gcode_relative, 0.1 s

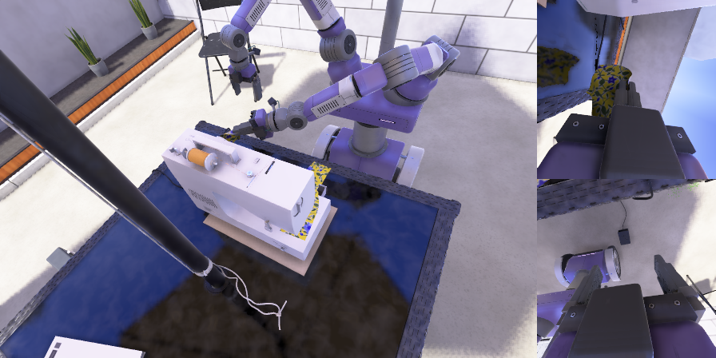R 350 -415 840, 0 0 -100, 0 -100 0, 94. L 546 -332 844, 39 -89 -24, 9 -22 97, 4. Camera 1037 217 1477, -44 -42 -79, -51 85 -17

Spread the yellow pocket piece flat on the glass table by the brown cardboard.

T1 G91 G1 X0.1 Y0.1 Z0.0
T2 G91 G1 X2.9 Y12.3 Z-6.8 A0.5 B0.4 C0.1 S0.0
